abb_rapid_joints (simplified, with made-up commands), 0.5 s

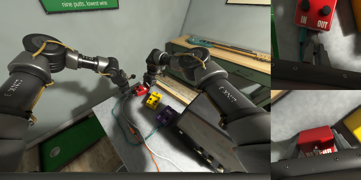R joints 96 -1 -127 47 -59 39 30, 653 -90 21, -9 18 -98, -90 -43 0, 74. L joints 103 11 -122 92 -41 5 -71, 574 34 30, 15 -31 -94, -90 -43 0, 13. Torso joints 672. Base. Camera 129 0 549, 69 0 -72, 0 -100 0
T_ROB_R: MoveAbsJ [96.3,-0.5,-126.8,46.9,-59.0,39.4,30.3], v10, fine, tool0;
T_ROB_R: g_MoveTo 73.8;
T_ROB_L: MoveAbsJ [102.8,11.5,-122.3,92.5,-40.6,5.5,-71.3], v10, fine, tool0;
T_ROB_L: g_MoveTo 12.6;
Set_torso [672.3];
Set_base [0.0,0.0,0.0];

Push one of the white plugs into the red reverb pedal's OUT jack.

T_ROB_R: MoveAbsJ [95.7,-0.7,-127.2,46.0,-58.6,40.1,30.1], v10, fine, tool0;
T_ROB_R: g_MoveTo 63.9;
T_ROB_L: MoveAbsJ [103.0,7.2,-122.9,87.5,-39.9,8.0,-70.6], v50, fine, tool0;
T_ROB_L: g_MoveTo 0.0;
